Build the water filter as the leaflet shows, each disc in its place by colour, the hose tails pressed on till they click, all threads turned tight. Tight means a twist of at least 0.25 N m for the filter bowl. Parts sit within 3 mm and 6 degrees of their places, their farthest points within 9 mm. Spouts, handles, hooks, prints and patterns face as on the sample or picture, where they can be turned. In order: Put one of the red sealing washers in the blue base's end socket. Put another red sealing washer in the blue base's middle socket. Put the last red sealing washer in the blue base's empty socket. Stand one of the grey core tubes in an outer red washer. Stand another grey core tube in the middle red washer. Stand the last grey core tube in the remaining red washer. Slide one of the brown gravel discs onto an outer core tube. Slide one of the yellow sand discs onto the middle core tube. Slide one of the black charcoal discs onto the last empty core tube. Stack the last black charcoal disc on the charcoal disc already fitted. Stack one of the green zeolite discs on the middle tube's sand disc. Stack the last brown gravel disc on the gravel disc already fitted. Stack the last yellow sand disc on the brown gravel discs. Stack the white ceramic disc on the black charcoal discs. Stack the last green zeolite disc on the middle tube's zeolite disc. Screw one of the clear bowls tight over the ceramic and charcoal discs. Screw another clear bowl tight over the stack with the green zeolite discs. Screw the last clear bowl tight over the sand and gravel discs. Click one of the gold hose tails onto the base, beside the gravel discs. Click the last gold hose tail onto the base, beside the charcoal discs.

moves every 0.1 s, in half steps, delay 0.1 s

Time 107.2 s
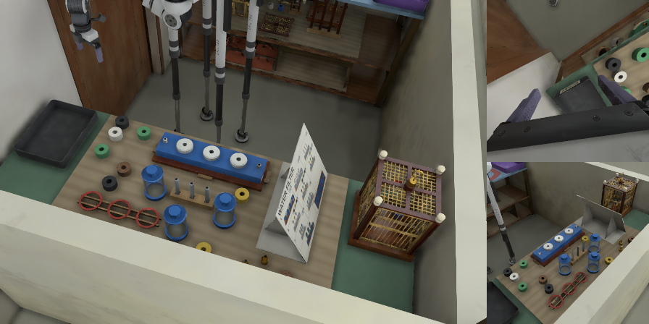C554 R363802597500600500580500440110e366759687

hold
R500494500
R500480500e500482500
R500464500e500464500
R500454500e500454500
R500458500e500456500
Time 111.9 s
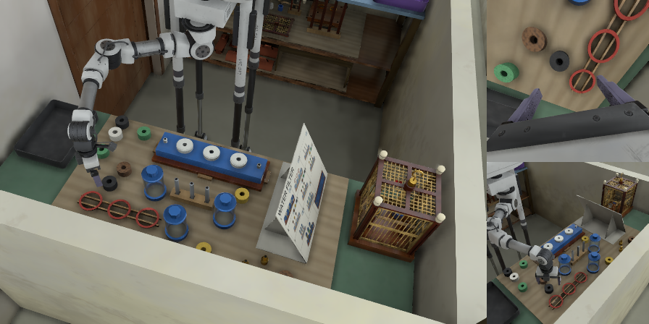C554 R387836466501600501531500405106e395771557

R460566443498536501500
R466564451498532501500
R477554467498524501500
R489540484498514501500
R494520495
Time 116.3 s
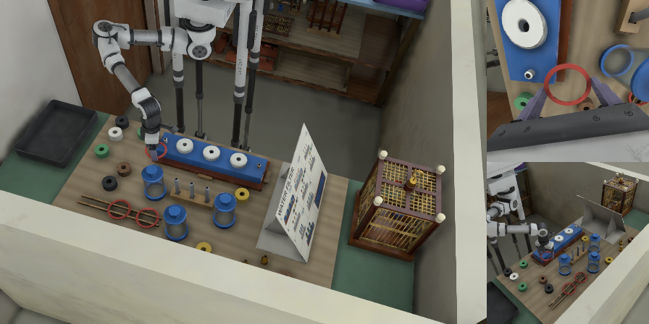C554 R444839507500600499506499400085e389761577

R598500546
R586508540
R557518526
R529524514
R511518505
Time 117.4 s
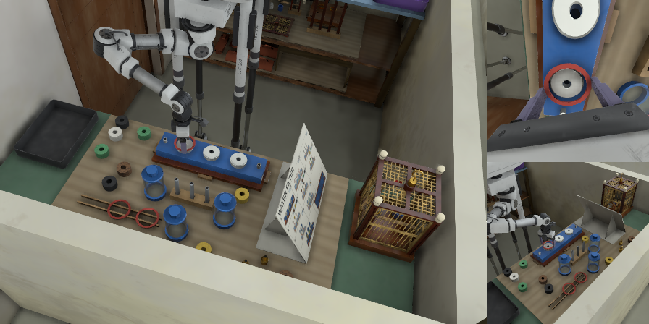C554 R465843517500600499506499400085e392762568

R500520500
R500522500
R500522500
R500516500
R500510500
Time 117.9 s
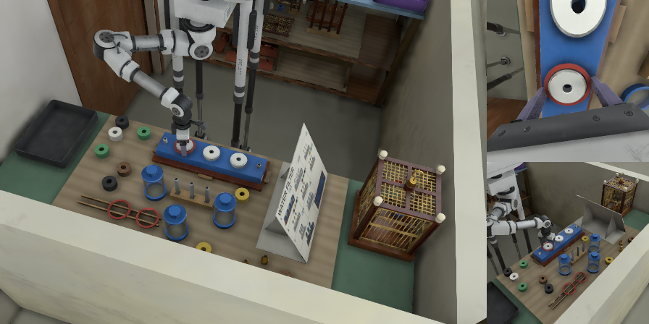C554 R465848517500600500506500400085e392764567

hold
hold
hold
R500500500500500500516
hold
hold
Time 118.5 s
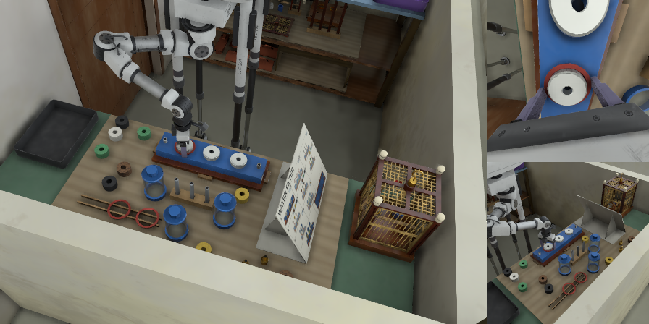C554 R465849517500600500506500400085e392765566

R500500500
hold
hold
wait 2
R497480500
R487460499500500500505
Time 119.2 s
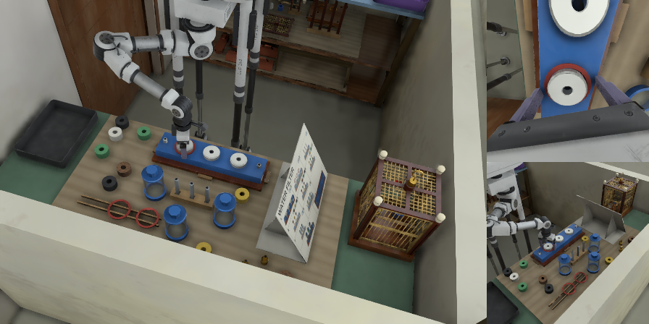C554 R465849517500600500506500400101e392765566

R456454499
R422462500
R398478498
R391494493
R390506479
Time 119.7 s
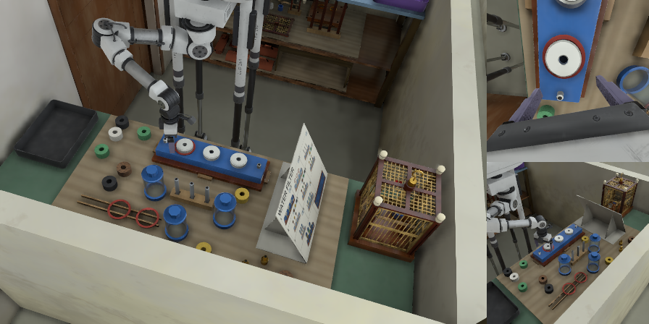C554 R448840517500600500506500400106e388760585

R396510463
R408510442
R420510424
R434512409
R448512400
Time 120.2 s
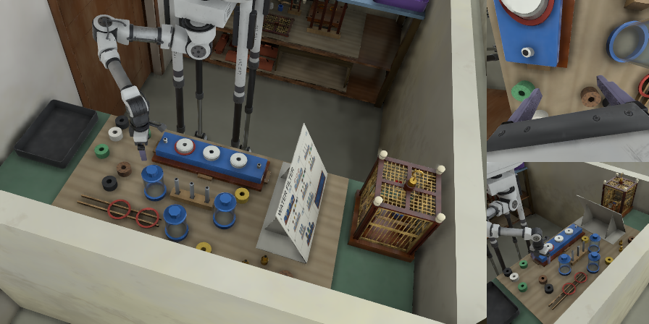C554 R424842503501600500506500400106e387764583

R460510394498500501500
R470510390
R476510388
R479510386
R479508386
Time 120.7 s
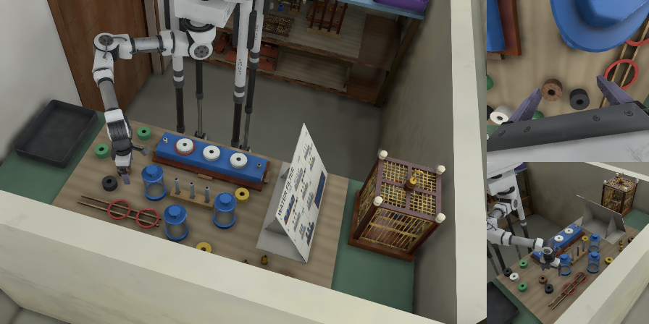C554 R415845479501600500506500400106e392769565

R480510387
R481516396
R486524410
R492528440
R498528470
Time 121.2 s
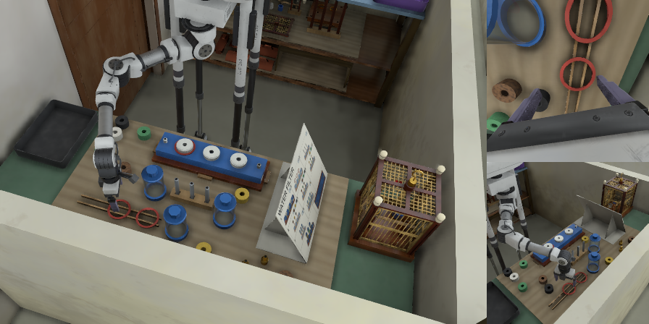C554 R409849450501600501506501400106e407778539

R499518488
hold
hold
hold
R503510500
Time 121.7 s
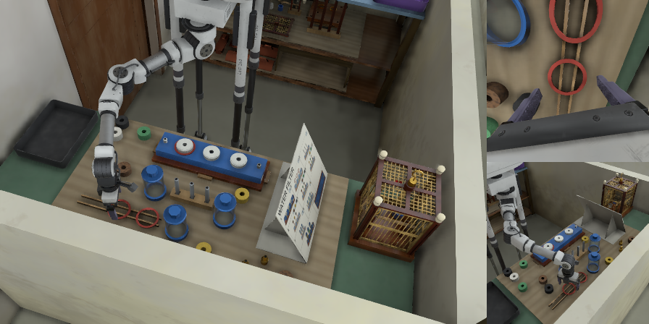C554 R409852448500600500507500400106e408779538

R504520502
R504530502
R500534500
R500530500
R500524500
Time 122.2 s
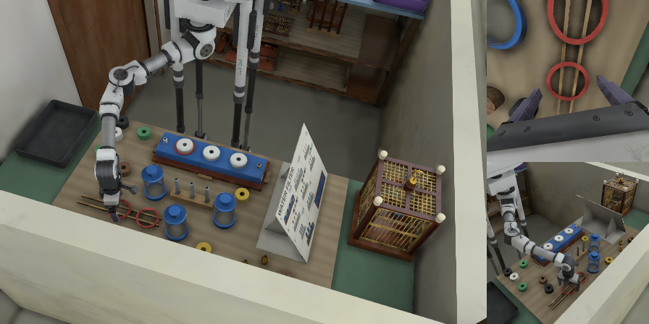C554 R410858448500600500506500400106e408783538

hold
R500504500
hold
R500500500500500500476
hold
hold
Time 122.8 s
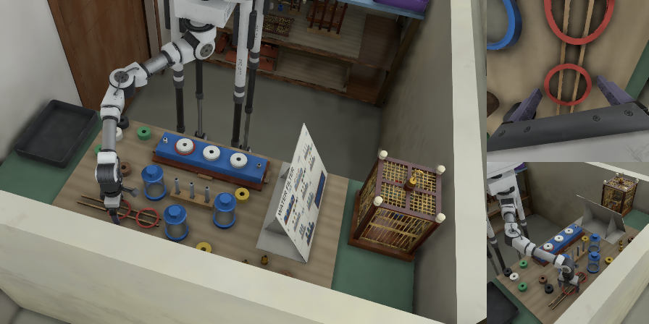C554 R410861448500600500507500400101e408783538

hold
hold
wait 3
R500478500
R500452500
R500422500
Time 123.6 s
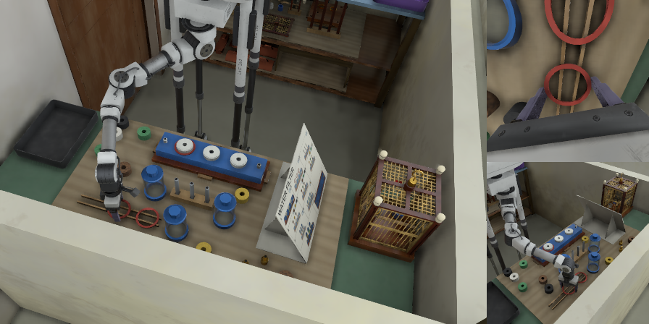C554 R410858448500600500506500400085e408781538

R501404502
R502390503
R510388508
R528396519
R547410536
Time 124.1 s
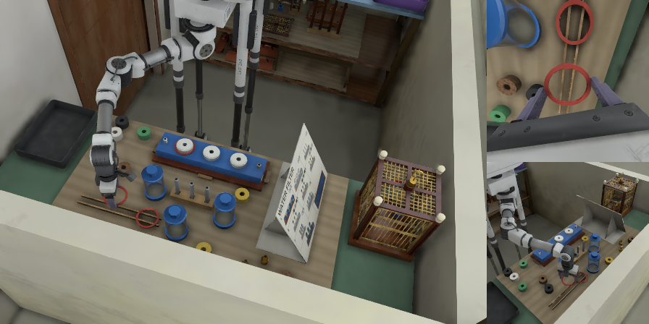C554 R410835449500600500506500400085e407770540

R567432551
R581452561
R589472565
R593486567
R594498569
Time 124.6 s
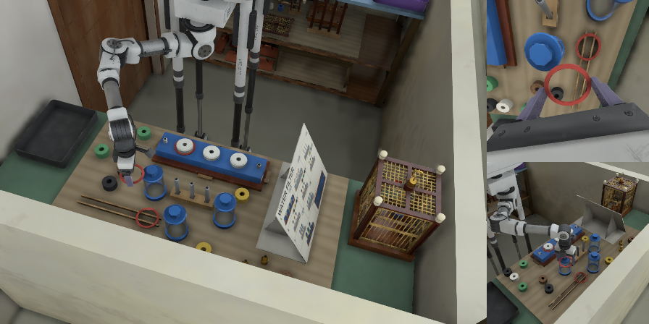C554 R428818462499600499506499400085e402758550

R594502569
R594504569
R596504567
R594504569
R594506569
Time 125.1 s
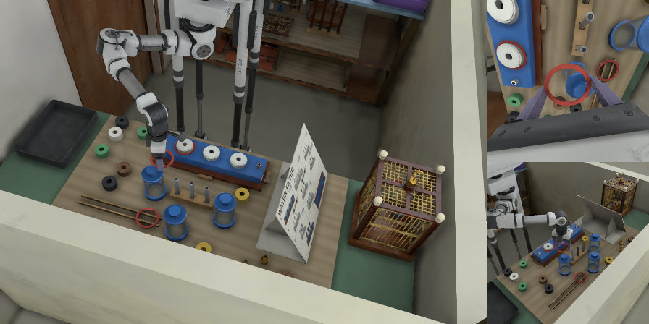C554 R454818481499600499506499400085e401752556

R593508567
R593510567502500499500
R593516567
R589526565
R584542561
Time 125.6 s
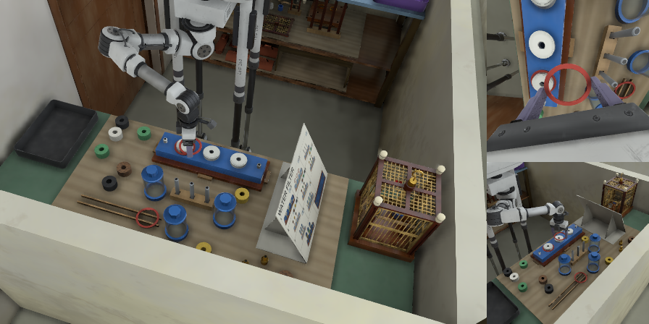C554 R476820497500600499506499400085e404749552

R574558553
R553572538
R532578524
R515566511
R505544504
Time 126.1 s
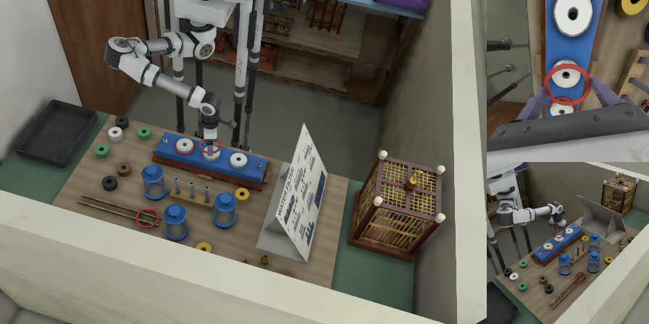C554 R492838510500600500506500400085e410754540

R500522500
hold
hold
hold
R500504497
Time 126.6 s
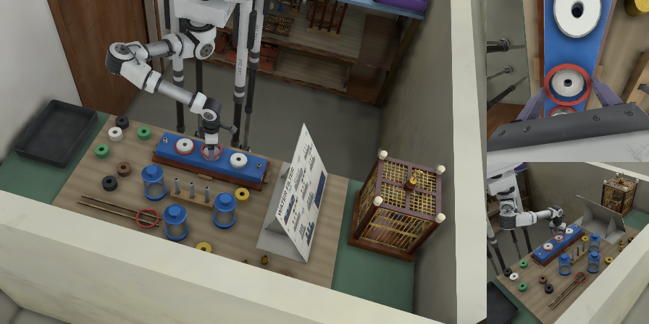C554 R493842510500600499506499400085e411756540

R500512497
R502518499
R500522500
R500522500
R500520500
